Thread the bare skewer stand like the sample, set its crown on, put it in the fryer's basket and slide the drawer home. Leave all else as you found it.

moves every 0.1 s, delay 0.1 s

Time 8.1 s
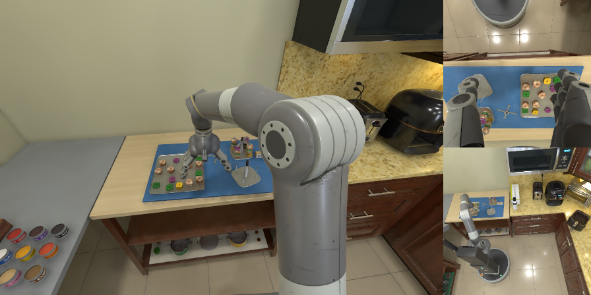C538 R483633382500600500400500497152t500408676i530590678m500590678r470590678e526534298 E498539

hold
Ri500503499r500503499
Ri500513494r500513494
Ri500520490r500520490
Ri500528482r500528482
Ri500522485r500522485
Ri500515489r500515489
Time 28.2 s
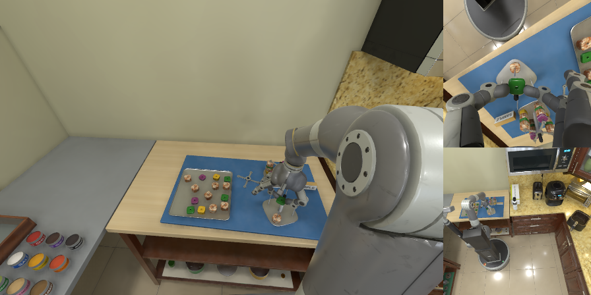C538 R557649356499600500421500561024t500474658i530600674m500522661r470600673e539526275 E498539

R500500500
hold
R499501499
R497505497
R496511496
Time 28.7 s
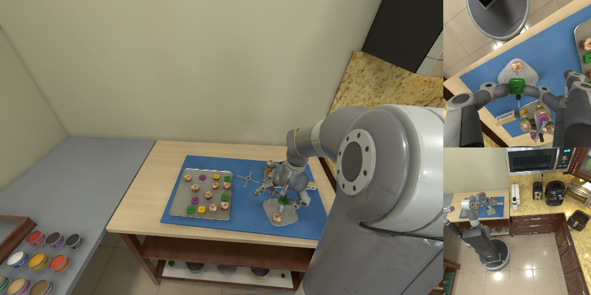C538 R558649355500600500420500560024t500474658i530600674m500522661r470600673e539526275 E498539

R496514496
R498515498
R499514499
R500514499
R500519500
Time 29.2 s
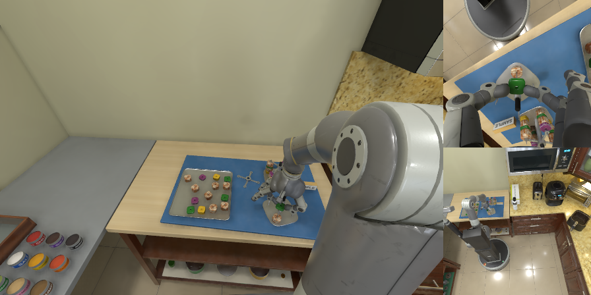C538 R556657354500600499420501561024t500474658i530600674m500522661r470600673e539527278 E498539

R500525500
R500529500
R500528500
R500520500501500500500
R500512500
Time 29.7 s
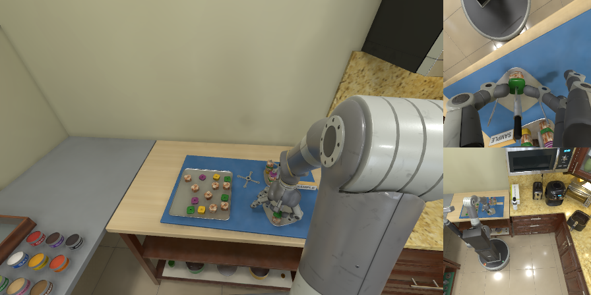C538 R556670354500600499420501561024t500474658i530600674m500522661r470600673e541529288 E498539

R500505499
hold
R500500500
hold
Rt500502499m500496498
R500499500t500501499m500498499
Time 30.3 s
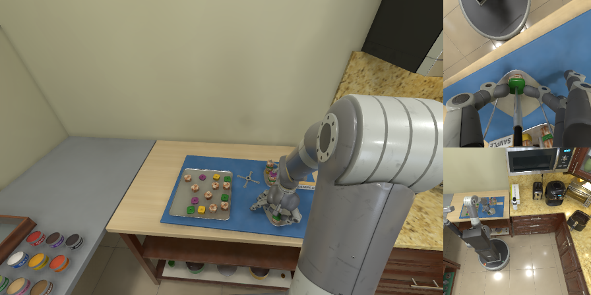C538 R556674354500600500420500561024t500474658i530600674m500522660r470600673e541530290 E498539

R500497500t500499500m500501500
R500493500t500498500m500502500
R500488500t500496500m500504500
R500476500t500492500i500507496m500509500r500507496
R497463502t500492501i500515491m500510500r500514492
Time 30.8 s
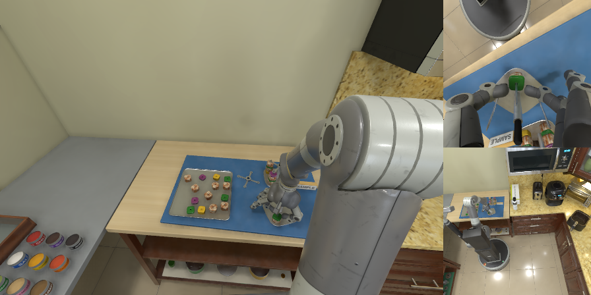C538 R556669354500600500420500561029t500472658i530601674m500524661r470600673e541529288 E498539

R488458508500503501500t500494500i500516490r500515490
R477462515500506501500i500513491r500514491
R467473522500508501500i500507494r500511492
R460483527500509501500i500506495r500508494
R457489529500509501500i500505496r500505496
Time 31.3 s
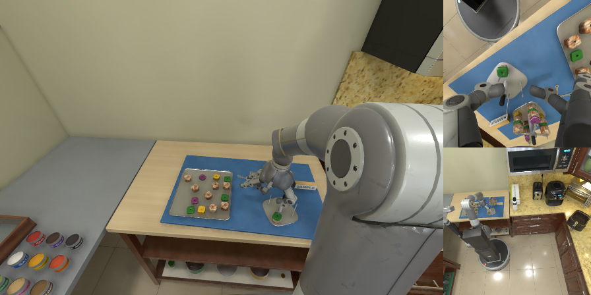C538 R545650362499600501427499568045t500465658i530618663m500533661r470620661e538527278 E498539

R457490529501508501500
R460490527502509501500i500505495r500502498
R462493525502511502500
R464506523502512502500
R465519523502511501500r500503497
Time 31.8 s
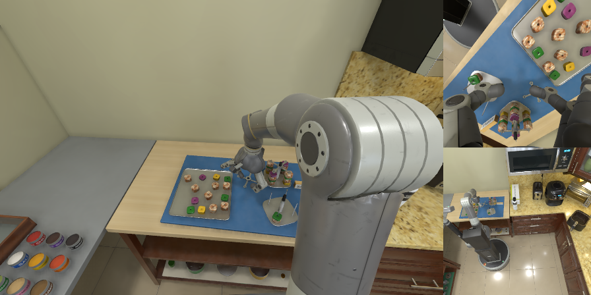C538 R523646377498600503441496581045t500465658i530624658m500534661r470622660e534529287 E498539

R464526524502509501500
R463528524502508501500
R463528524502508502500
R463528525502509502500
R465528524502510501500r500504496
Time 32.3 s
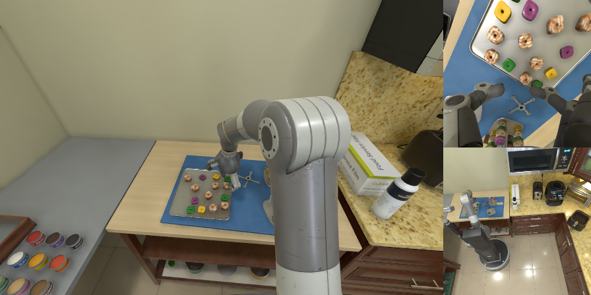C538 R503660390497600505457494590045t500465658i530625657m500534661r470622660e526537304 E498539

R468527522502509501500
R479523514502505501500
R492518506r500503497
R499509501
R501503500501500500500
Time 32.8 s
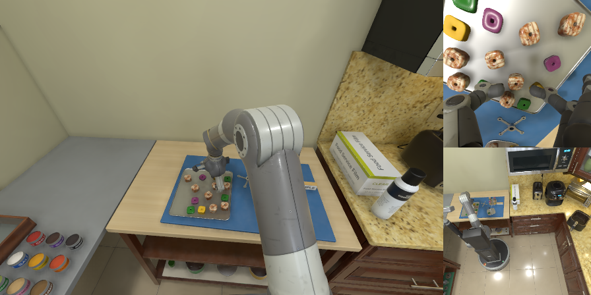C538 R491673398497600507467492594045t500465658i530625657m500534661r470622660e518546316 E498539

hold
hold
Rr500503497
hold
R500503500
R500510500r500503497
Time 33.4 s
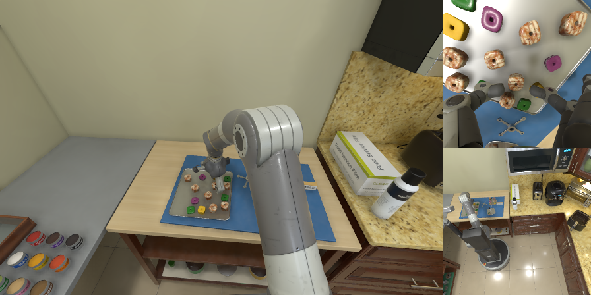C538 R491673398497600508467491594045t500465658i530625657m500534661r470620661e518546316 E498539

R501514500
R501513500
R500509500r500503497
hold
R500501500r500503497
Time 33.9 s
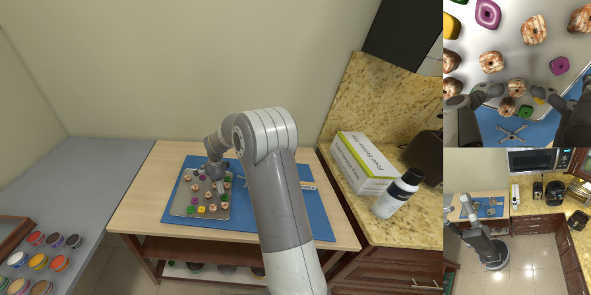C538 R491679398497600508467492594045t500465658i530625657m500534661r470619662e517549319 E498539

Rr500506494
hold
Rt500507500m500491500
Rt500510500m500487500
Rt500512500m500487500
Rt500502499i500499501m500498498r500506495
Rt500502498i500496504m500497497r500502498
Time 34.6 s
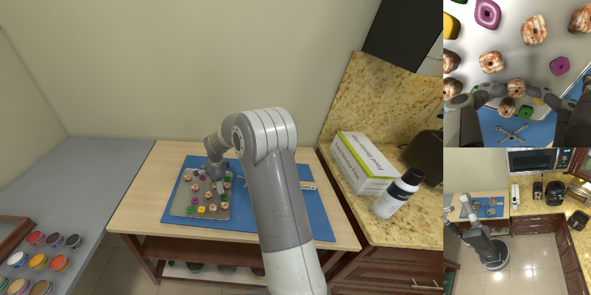C538 R491679398497600508467491594030t500471659i530625657m500525661r470619662e517549319 E498539

Ri500493506r500498502
R500496500t500503499i500493506m500495498r500493505
R500489500t500503499i500492506r500492506
R505478497500499500500i500492506r500492506
R514468492500497500500t500503499i500492506r500492505
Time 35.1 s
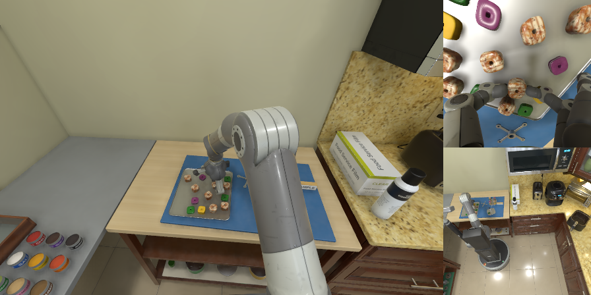C538 R491677398497600508467491594030t500472658i530617663m500525660r470615665e517548318 E498539

R524465485500494500500i500492505r500492505
R531468480500492500500i500492505
R535472478499490500500i500493504r500494503
R537473477499490500500i500493504r500495503
R538473477499491500500
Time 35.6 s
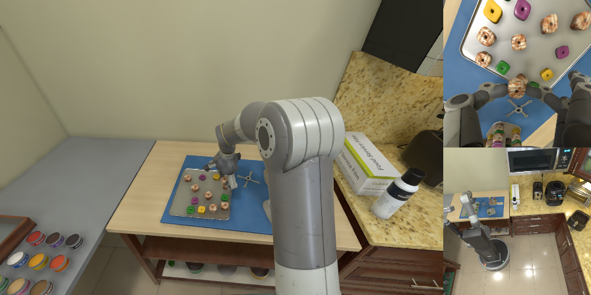C538 R504660390496600508455491589030t500472658i530606671m500525660r470605671e527537304 E498539

R537473476499493500500i500496502r500497502
R535476478499491500500
R533481480499488500500
R534489479499488499500
R539498476499490499500
